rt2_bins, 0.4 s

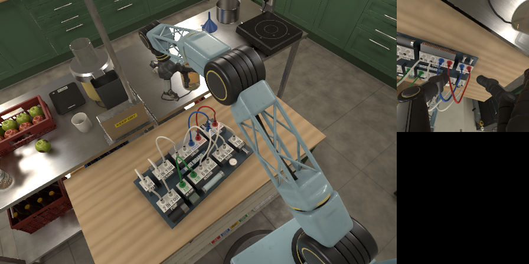R 858 53 286, -23 -17 -96, 51 -86 3, 61, tips 0 -43 176, 30 125 157, 0 41 178, -30 124 157. Base. Camera 121 306 1087, 51 -22 -83, -48 -87 -7

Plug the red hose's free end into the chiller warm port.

0 127 128 133 127 130 124 154 128 128 128 128 128 128 128 128 128 128 128 128 128 128 128
